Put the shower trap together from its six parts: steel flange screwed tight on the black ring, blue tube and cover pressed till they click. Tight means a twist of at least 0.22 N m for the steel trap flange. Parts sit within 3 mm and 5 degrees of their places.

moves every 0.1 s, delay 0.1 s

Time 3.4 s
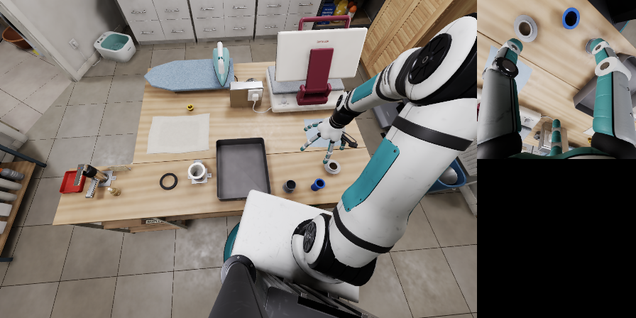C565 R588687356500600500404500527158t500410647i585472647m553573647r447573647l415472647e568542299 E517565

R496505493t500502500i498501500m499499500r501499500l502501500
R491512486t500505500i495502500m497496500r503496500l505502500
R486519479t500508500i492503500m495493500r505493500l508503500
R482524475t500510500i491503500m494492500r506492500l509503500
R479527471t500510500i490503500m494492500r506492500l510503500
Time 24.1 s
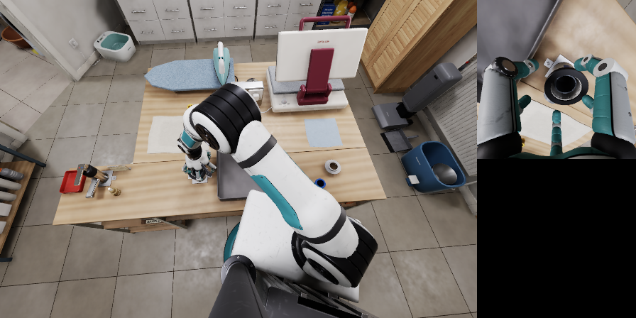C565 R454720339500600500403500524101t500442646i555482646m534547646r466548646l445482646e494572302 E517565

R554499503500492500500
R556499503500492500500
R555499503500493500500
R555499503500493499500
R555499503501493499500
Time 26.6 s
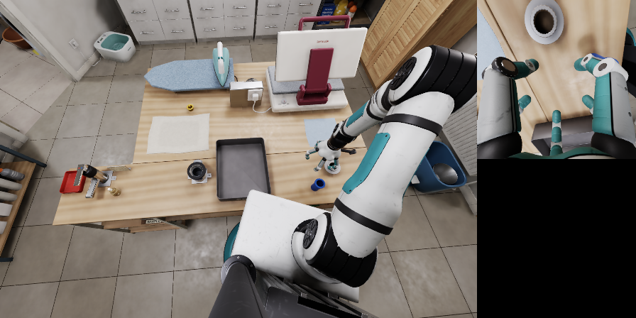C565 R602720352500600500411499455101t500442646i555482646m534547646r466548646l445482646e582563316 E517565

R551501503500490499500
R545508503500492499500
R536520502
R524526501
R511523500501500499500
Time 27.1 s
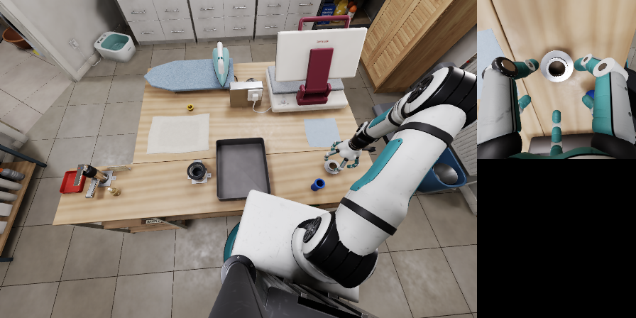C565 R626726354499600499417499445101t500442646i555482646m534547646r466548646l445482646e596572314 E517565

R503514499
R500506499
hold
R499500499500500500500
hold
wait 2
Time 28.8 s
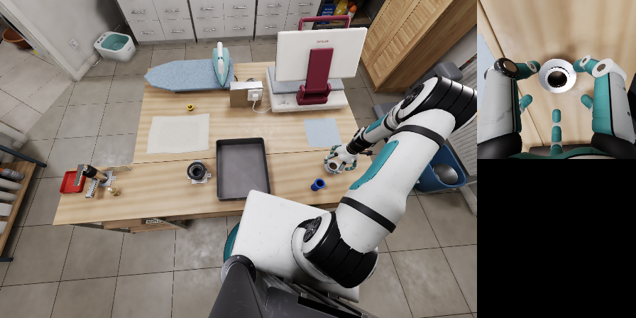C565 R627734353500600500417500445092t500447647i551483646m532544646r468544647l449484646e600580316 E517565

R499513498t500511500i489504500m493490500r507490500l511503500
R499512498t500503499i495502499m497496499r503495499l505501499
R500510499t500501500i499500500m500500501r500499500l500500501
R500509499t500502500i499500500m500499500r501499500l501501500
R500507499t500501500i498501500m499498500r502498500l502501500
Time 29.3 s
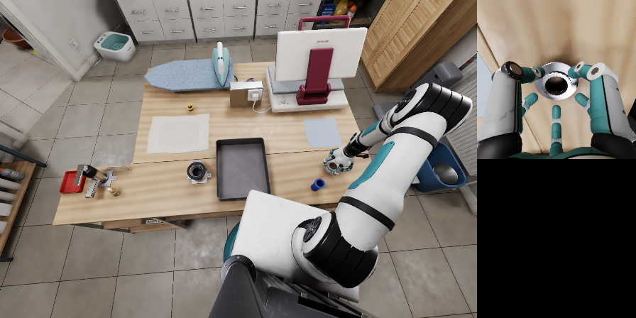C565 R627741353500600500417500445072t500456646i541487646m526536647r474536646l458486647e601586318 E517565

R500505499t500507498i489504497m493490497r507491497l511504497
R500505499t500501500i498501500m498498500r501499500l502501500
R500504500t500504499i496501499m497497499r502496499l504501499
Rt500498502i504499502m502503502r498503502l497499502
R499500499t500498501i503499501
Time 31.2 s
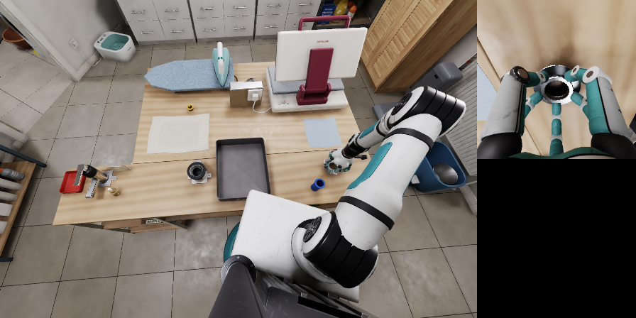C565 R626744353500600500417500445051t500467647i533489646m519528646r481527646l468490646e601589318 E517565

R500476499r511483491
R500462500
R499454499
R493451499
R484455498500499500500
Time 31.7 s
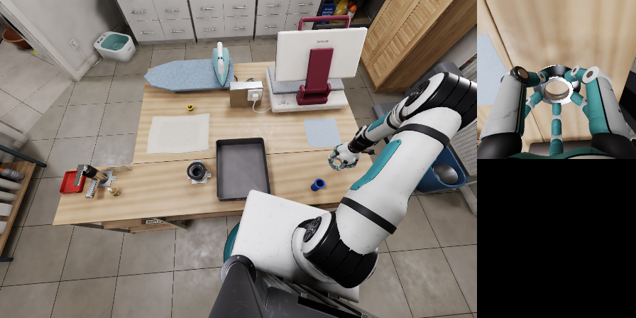C565 R626727353500600500417500445050t500467647i533489646m519528646r481526646l468490646e598576315 E517565

R474468498500494500500
R465482497499488500500
R455492496499485500500
R448497495500485501500
R444499495500485501500
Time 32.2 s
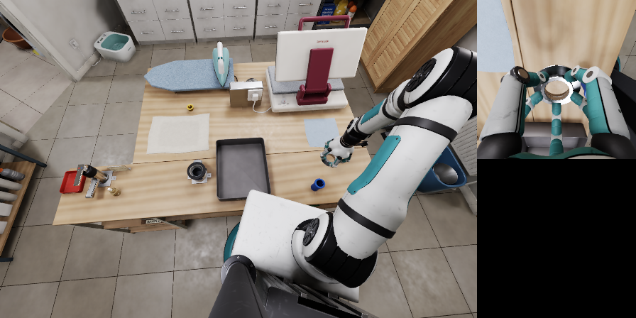C565 R608715352500600500428500431050t500467647i533489646m519528646r481526646l468490646e587562312 E517565

R444499495500485500500
R444499495500485500500
R445499495500486501500
R445499495500486501500
R445499495500485501500
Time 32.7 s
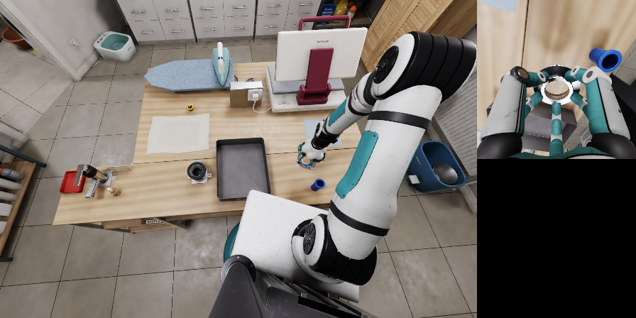C565 R577715349500600500450500414050t500467647i533489646m519528646r481526646l468490646e570557315 E517565

R445499495500485501500
R445499495500485500500m489482492l519507492
R445499495500485500500
R445499495500485501500
R445499495500486501500
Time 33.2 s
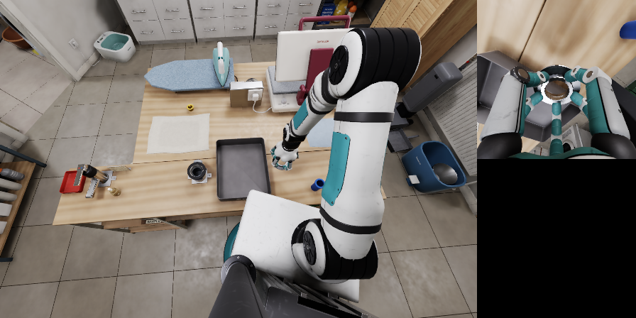C565 R547715347501600500476500403050t500467647i533489646m520527646r481526646l469490646e550555316 E517565

R445499495500486501500
R445499495500485501500
R445499495500485501500
R445499495500485501500
R445499495500485501500
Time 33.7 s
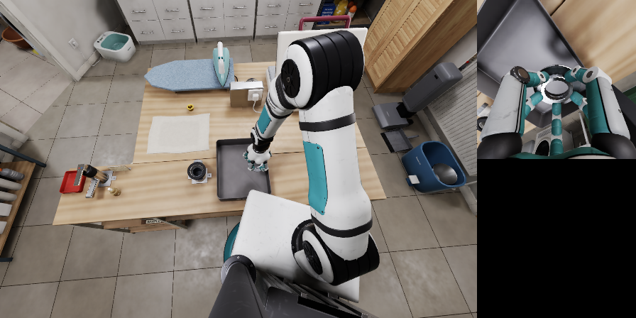C565 R517715344501600500504500400050t500467647i533489646m520527647r481526646l469490646e530556313 E517565

R445498496500486501500
R445498496500486501500
R445499495500485501500
R445499495500485501500
R445498496500485501500
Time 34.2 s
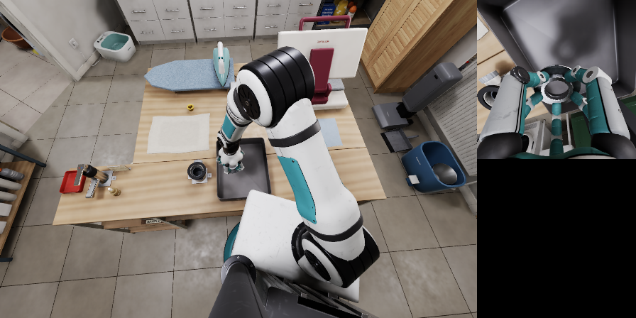C565 R486715341501600500532500405050t500467647i533489646m520527647r481526646l469490646e513559308 E517565

R445499495500485501500
R445499495500485501500
R446499495500486500500
R449498496500487500500
R455498496500488501500
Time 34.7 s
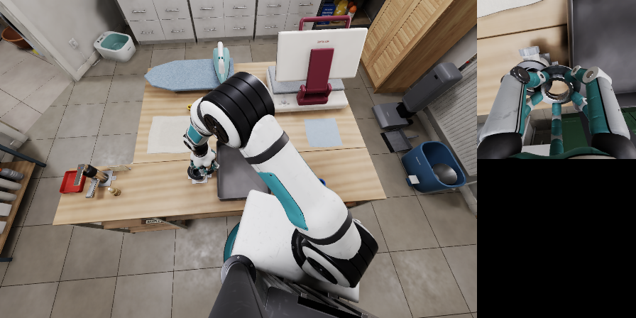C565 R456715339501600500557499418050t500467647i533489646m520527647r481526646l469490646e498566302 E517565

R471501497500492501500
R486505498500496501500
R495504499
hold
R501499500
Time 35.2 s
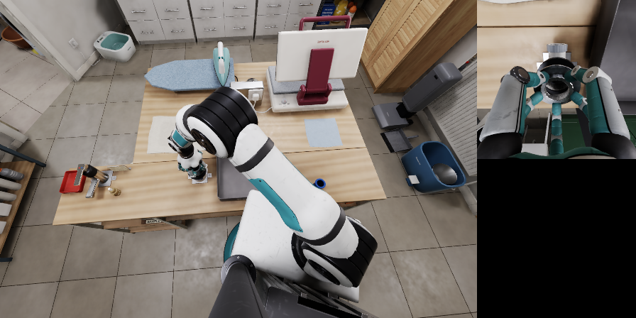C565 R444717338500600500565500424050t500467647i533489646m520527647r481526646l469490646e492572300 E517565

hold
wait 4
R502499499
hold
R502498499
hold
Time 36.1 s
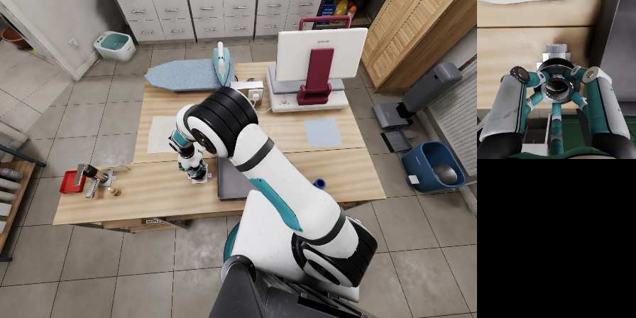C565 R445717338500600500565500424050t500467647i533489646m520527647r481526646l469490646e492572300 E517565

Rm489483491r510483491l518507492
R501500499
R500505499
R500509499
R500510500
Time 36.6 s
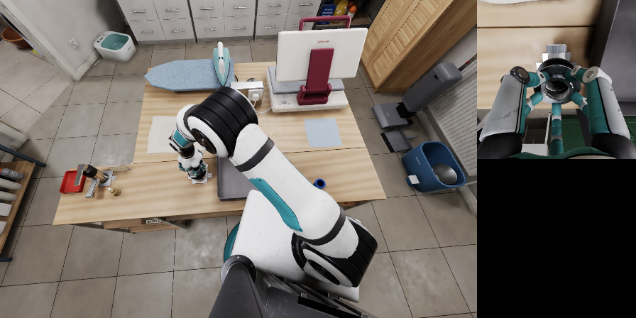C565 R445718338500600500565500424050t500467647i533489646m520527646r481526646l468490646e492573300 E517565

R501508500
R501506499
R501505499501503500500
R501504499501521500500
R501502500500542500500t500514494m488483491r512484491l520506491
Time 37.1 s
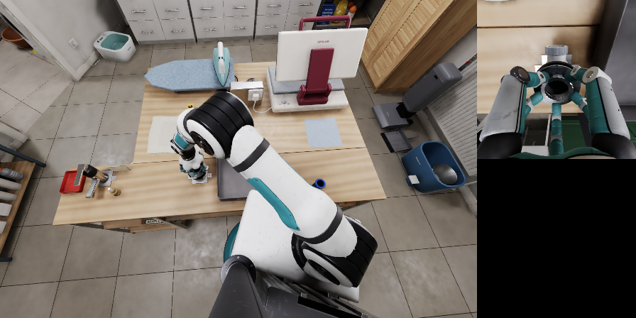C565 R445723338500600500564500423050t500467647i532489646m519528646r481526646l468490646e490576301 E517565

R501501500500552500500
R502501500500554500500
R502501499500553501500
R502501499500553501500
R502501499499554500500
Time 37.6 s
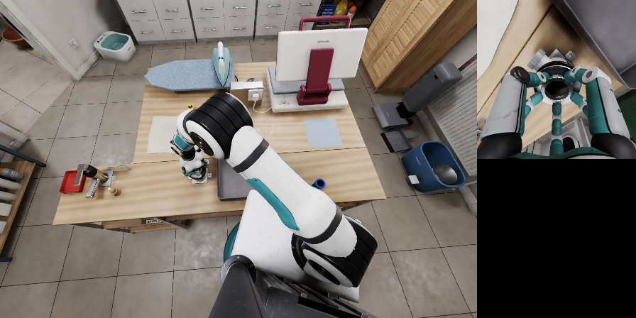C565 R445723339500600501480501402050t500468646i532489646m519528646r481527646l468491646e490576301 E517565

R502501499499554500500
R502501499500554501500
R502501498500554501500i483507493r511482491
R502501498500553501500
R502501498500553500500
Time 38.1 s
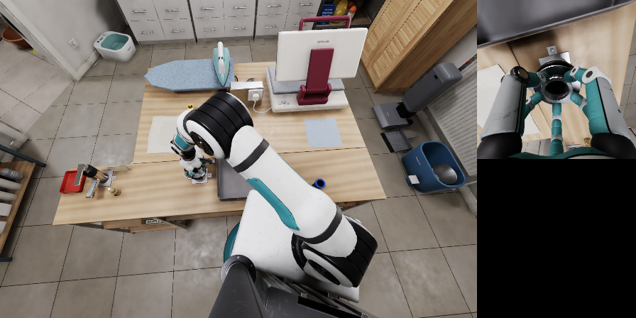C565 R445723339500600501407500464050t500467646i532489646m519528646r481527646l468490646e490576301 E517565

R502501498500554500500
R501501498500554501500
R501501498500553501500
R501501497500553501500
R501501497501554500500
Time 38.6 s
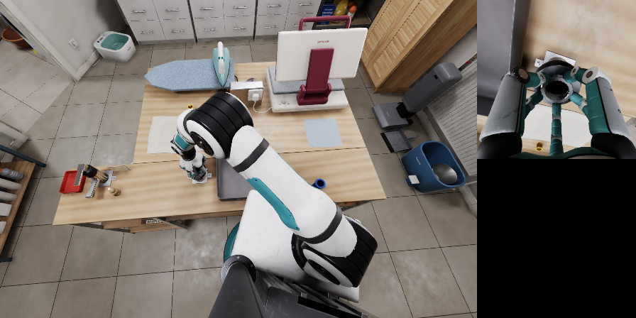C565 R445723338500600500419500558050t500467646i532489646m519528646r481527646l468490646e490577301 E517565

R500501498501554500500
R500501498500554500500
R500501498500554500500t500513495m490481491
R500501498501554500500
R500501498501553500500
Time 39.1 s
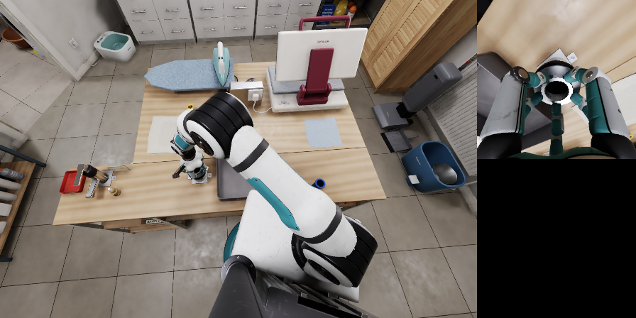C565 R445723338500600500505500600050t500468646i532490646m519528646r480527646l468490646e490577301 E517565

R500500498500553500500
R500501499500554500500
R499501499501554500500
R499500499501553500500
R500500500500553500500
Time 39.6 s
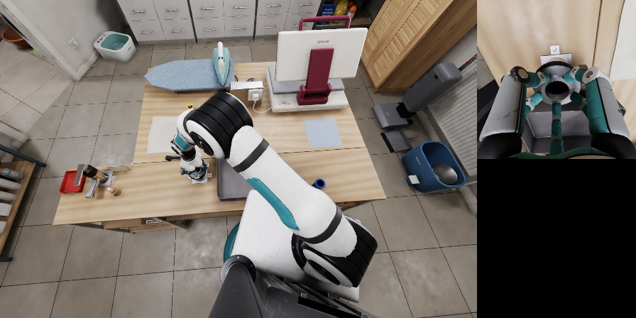C565 R444724338500600500587500550050t500468646i532489646m519528646r481527646l468490646e490577301 E517565

R500501500500554500500
R500501500500554500500l519507491
R500500500500540500500
R500500500500518500500
hold
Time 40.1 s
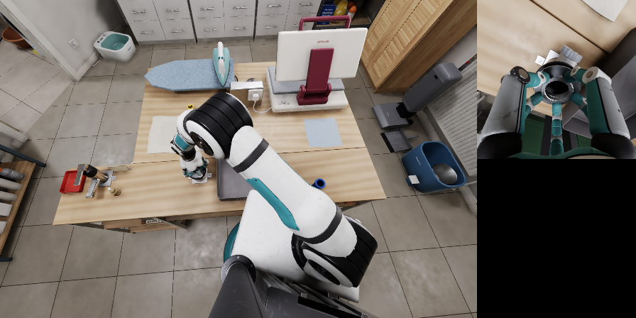C565 R444724339500600501592501462050t500468646i532489646m519528646r481527646l468491646e490577301 E517565

R500500500500501500500
hold
Rt500512495i484507493m490483491r511483491
R501500500t500506498i492503498m495491497r505491497l509503497
R501499499t500499500i499500500m500499500r500499500l500500501
R502498499i501500500m501500500r499500500l499500500
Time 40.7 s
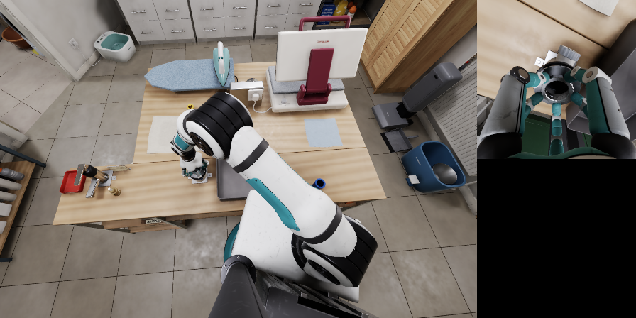C565 R444723339500600501591501458051t500467646i533489646m520529647r481528647l468491647e490577301 E517565

R502497499t500499500r500500499
R501497499499486500500i500500499m500500499r500500499l500500499
R501498499499465500500t500499500i501500500m501501500r499501500l499500500
R501499500500452500500t500496500i504499500m502504500r498503500l496499500
R501499499500448500500i503499500
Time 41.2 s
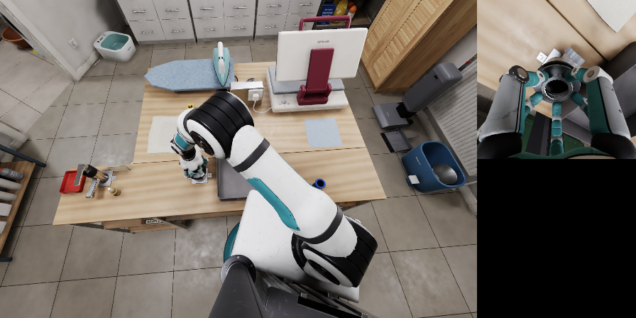C565 R445723338500600500600500491055t500465646i534489646m521530647r479529646l466490647e490576301 E517565

R501499499500447500500i501499500m502502500r498503500l497499500
R501499499500447500500i501500500l499499500
R501499499500447500500t500499500l499499500
R501499499500447500500i501500501l500499500
R501499499500447500500l500499500
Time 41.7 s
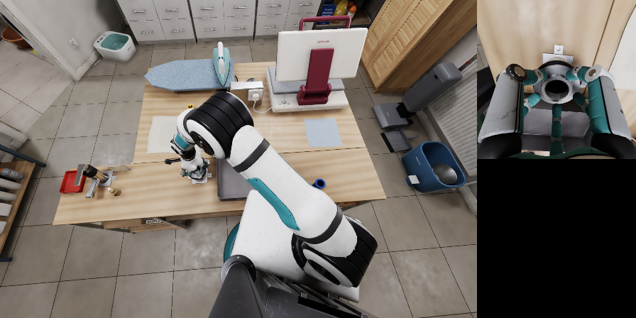C565 R445723338500600500562500579062t500461646i537488646m523532647r477532646l463489647e490576301 E517565

R500499499500447500500
R500499499500447500500
R501499499500447500500
R501499499500447500500
R501499500500447500500
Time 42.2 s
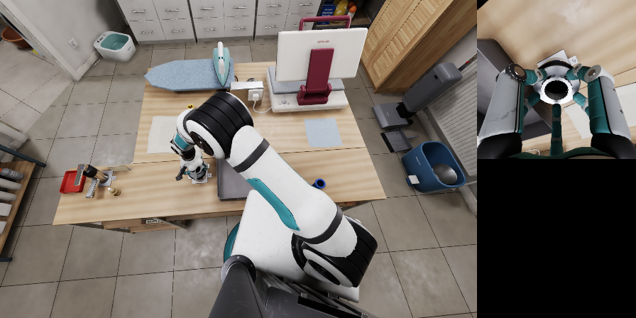C565 R445723338500600500467500594063t500461646i537488647m523532647r477532646l463488647e490576301 E517565

R501499500500448500500
R501499499500448500500
R501499499500447500500
R501499499500447500500
R501499499500447500500
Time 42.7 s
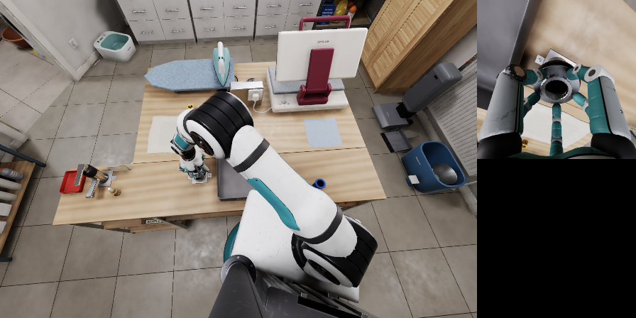C565 R445723338500600500403500524063t500461646i537488647m523532647r477532646l463488647e490576301 E517565

R501499499500447500500
R500499499500447500500
R500499499500447500500
R501499499500447500500
R501499499500448500500
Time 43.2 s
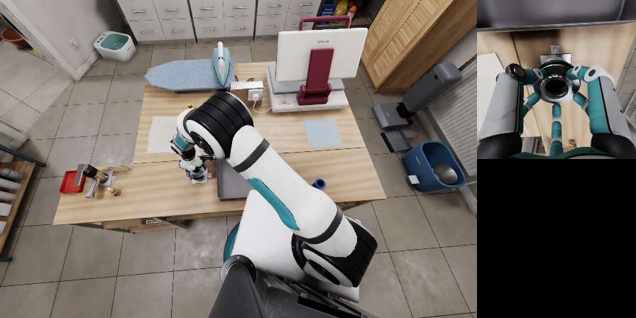C565 R445723338500600500427500431063t500461646i537488647m523532647r477532646l463488647e490576301 E517565

R501499499500448500500
R501500499500447500500
R501500499500447500500
R501500499500447500500
R501500499500447500500
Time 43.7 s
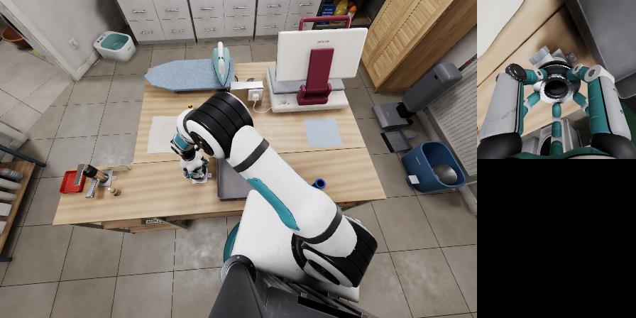C565 R445723338500600500518500402063t500461646i537488647m523532647r477532646l463488647e490576301 E517565

R501500499500454501500
R501499499500474501500
R501499500500492500500
hold
hold
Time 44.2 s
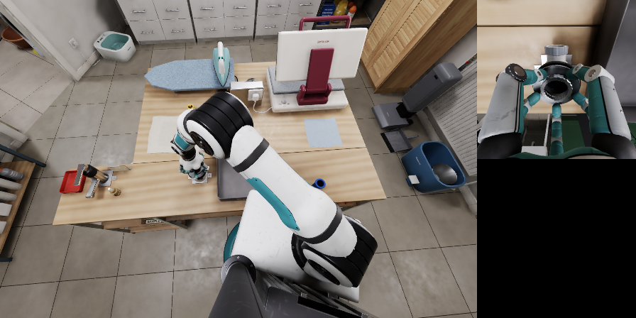C565 R445723338500600500566500425063t500461646i537488647m523532647r477532646l463488647e490576301 E517565

Rt500502500i497501500m499498500r501498500l503501500
R501500498t500505500i495502500m497496500r502496500l505501500
Ri495502500m497496500l505501500
R500500499500503500500t500505500i495502500m497496500r503496500l505502500
R501500499500522500500t500499500i499500500m497496500r503496500l501500500
R501501499500542500500t500499500m500499500
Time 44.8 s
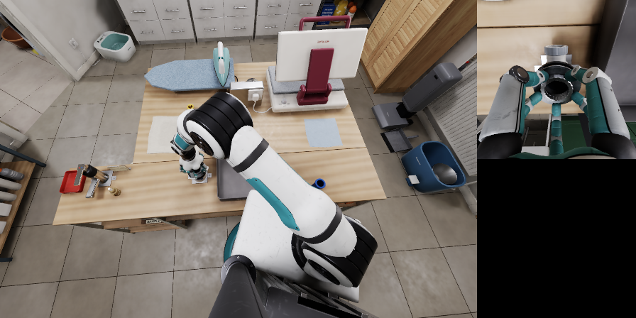C565 R445724338500600500561500421054t500465647i534489647m521529647r479528647l466490647e490577301 E517565

R501501499500551500500t500506498i491503497m495493497r504494498l509502497
R501501499500554500500t500513495i482506493m490486493r509487493l518505493
R501501499500554500500t500518493i475509488m485480489r514481489l525508488
R501501499500554500500l524507489
R501500499500554500500i477508489
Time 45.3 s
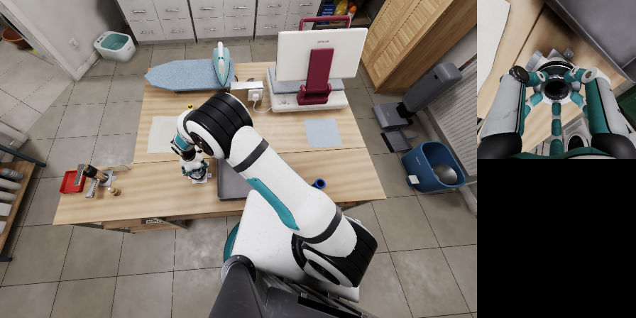C565 R445724338500600500471500404050t500466646i532489646m520527646r481526646l468490646e490577301 E517565

R501500499500553500500
R501500499500553500500
R501500499500553500500
R501500499500553500500
R501500499500553500500
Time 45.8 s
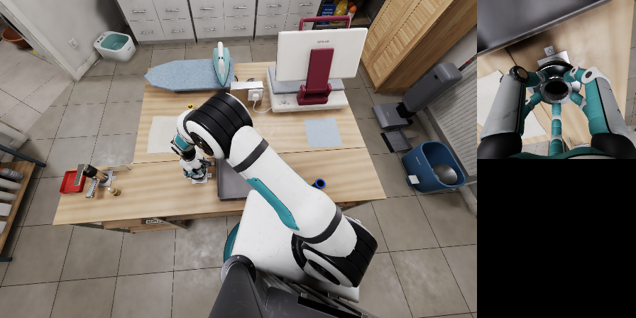C565 R445724338500600500404500473050t500466646i532489646m520527646r481526646l468491646e490577301 E517565

R501500498500553500500
R501500498500553500500
R501500498500553500500i478509490m487481490
R501500498500553500500
R501500498500553500500
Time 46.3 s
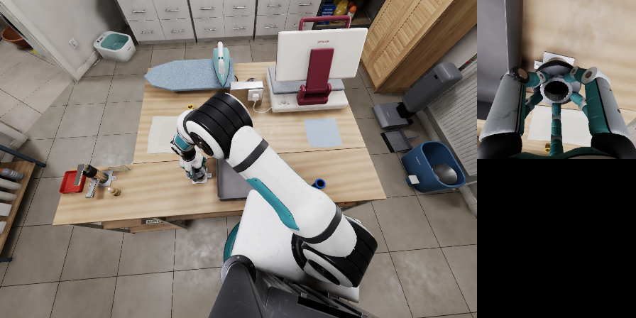C565 R445724338500600500425500566050t500467646i532489646m519527646r481526646l468491646e490577301 E517565

R501500499500553500500
R501500499500553500500
R501500498500553500500
R500500498500553500500
R500500499500553500500
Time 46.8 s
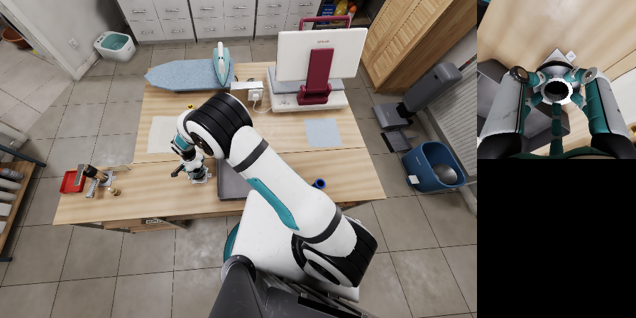C565 R445724338500600500515500599050t500467646i532489646m519527646r481527646l468491646e490577301 E517565

R500500499500553500500
R500500499501553500500
R500500499501553500500
R500500499500553501500
R500500499500553501500
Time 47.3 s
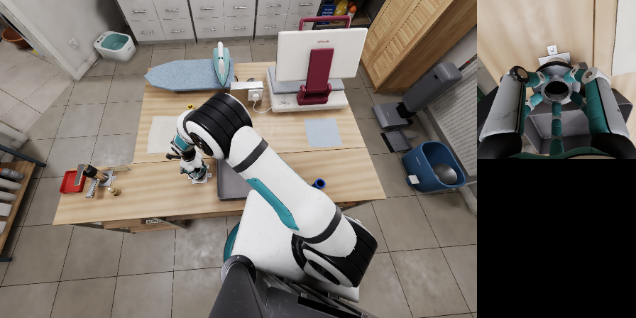C565 R445724338500600500591500541050t500467646i532489646m519527646r481527646l468491646e490577301 E517565

R500500499500553500500
R500500499500552500500
R501500499500539500500
R501500499500518500500
hold
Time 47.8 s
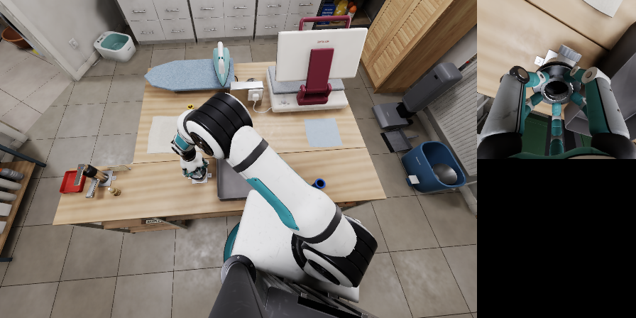C565 R445724338500600500591500459050t500467646i532489646m519527646r481526646l468491646e490577301 E517565

Ri478510489r513482490l523505489
Rt500515494i479510490m487482490r512483491l522505490
R501499499t500507497i490505496m494491496r506492496l511503496
R501498499t500499500i500499500m500499500r501500500l500501500
R501497499m501500500r500501500l499500500
R501496499i500499500
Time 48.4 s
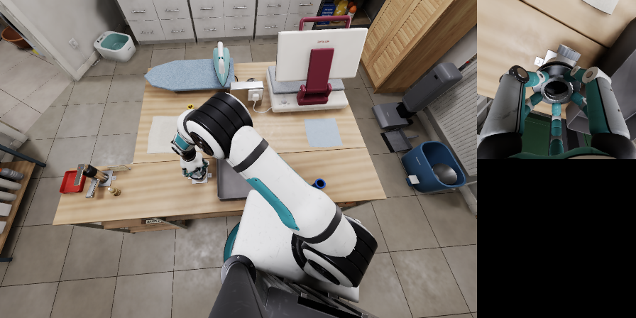C565 R445724338500600500591500458053t500465646i533489647m520528647r480527646l467490647e490577301 E517565

R500496499501486500500t500500499i500500499m500501500r500501500l500500499
R500497499500465500500t500499500i501500500m501501500r499501500l499500500
R501499499500451500500t500496500i503499500m502503500r498503500l497499500
R501500500500447500500t500497500
R501499499500447500500t500498500i503500500r498502500l497499500
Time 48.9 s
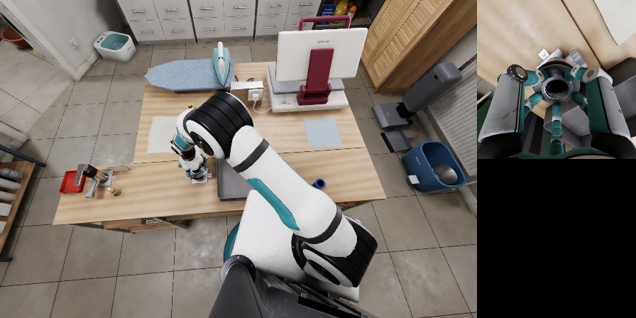C565 R445723338500600500599500511058t500463646i535488646m522530647r479529646l465490646e490576301 E517565

R501499499500447500500t500499500i502500500m501501500l498499500
R501499499500447500500r499501500l499499500
R501499499500447500500r499501500
R501499499500448500500l500499500
R500499500500448500500
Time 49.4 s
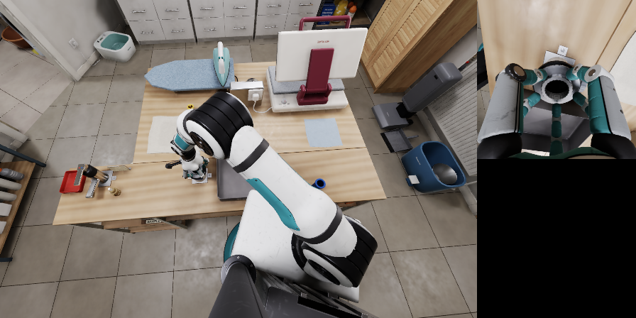C565 R445723338500600500545499590062t500461646i537488646m523532647r477531646l463489646e490576301 E517565

R500499500500447500500
R501499499500447500500
R501499499500447500500
R501499499500447500500
R501499499500447500500
